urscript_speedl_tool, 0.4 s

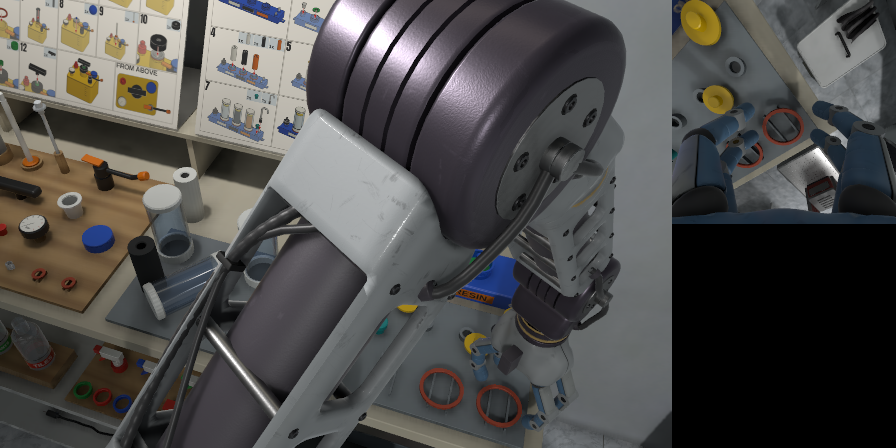R 248 700 384, 4 100 4, 59 0 -80, 64, tips 18 -40 147, 18 40 147, -18 40 146, -18 -40 147. Camera 748, 1 72 70, 100 -2 0

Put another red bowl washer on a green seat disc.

speedl(in_tool([-0.004, 0.000, 0.037, 0.00, 0.00, 0.00]), a=5)
rq_move(124)
set_thumb([0.000, 0.000, 0.000])
set_index([0.000, 0.000, 0.000])
set_middle([0.000, 0.000, 0.000])
set_ring([0.000, 0.000, 0.000])
